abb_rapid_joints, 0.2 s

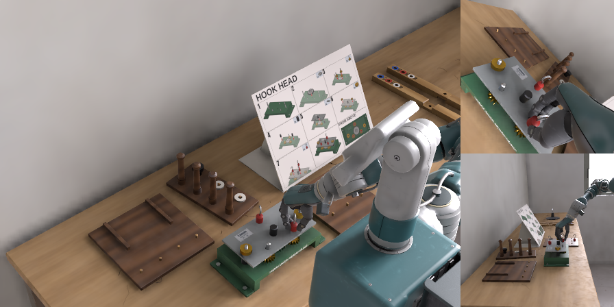R joints 86 78 -113 135 -144 44 -121, 409 -186 102, 2 5 -100, 94 35 3, 9, tips 14 32 125, 24 56 126, 6 55 125, -10 42 56, -22 42 51. Torso joints 716. Base. Camera -320 701 1300, 56 -51 -65, -66 -75 2
MoveAbsJ [85.6,78.4,-113.2,135.1,-144.3,44.0,-120.6], vmax, fine, tool0;
g_MoveTo 8.9;
Set_thumb [13.6,31.7,124.6];
Set_index [23.8,56.1,126.0];
Set_middle [5.5,55.1,125.3];
Set_ring [-10.0,42.4,56.1];
Set_little [-21.7,41.9,51.0];
Set_torso [715.9];
Set_base [0.0,0.0,0.0];

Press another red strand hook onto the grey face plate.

MoveAbsJ [85.3,78.3,-113.3,134.8,-144.7,43.7,-120.4], vmax, fine, tool0;
g_MoveTo 0.0;
Set_thumb [16.6,59.7,113.7];
Set_index [19.8,39.1,119.0];
Set_middle [5.5,42.1,119.3];
Set_ring [-10.2,42.7,56.0];
Set_little [-21.2,41.5,50.7];
